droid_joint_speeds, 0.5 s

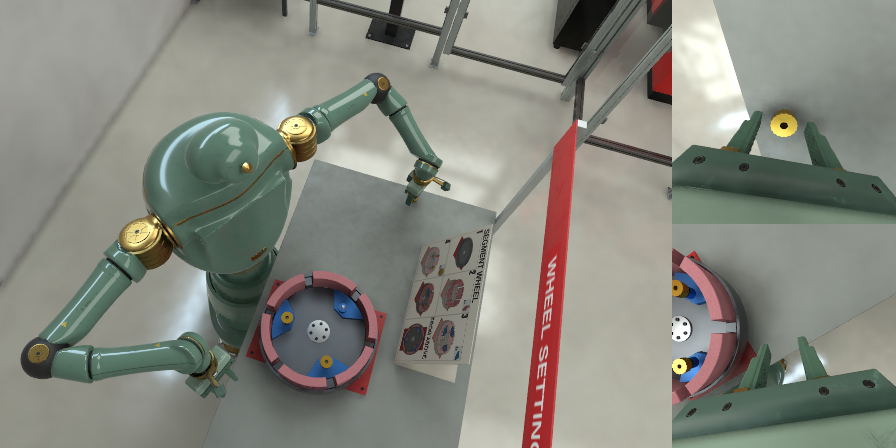R joints 106 78 -107 135 -133 81 26, 404 -303 1030, 37 8 -93, 20 -98 0, 39. L joints 102 95 -127 95 -113 70 -9, 302 576 876, 0 0 -100, 15 -99 0, 60. Torso joints 371. Base. Camera 654 -259 2307, -28 34 -90, 68 73 6

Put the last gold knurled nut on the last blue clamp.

[0.00, 0.00, 0.00, 0.00, 0.00, 0.00, 0.00, 0.65, -0.03, -0.03, -0.04, -0.03, 0.04, -0.08, 0.03, 0.82, 0.000, 0.000, 0.000, 0.000]
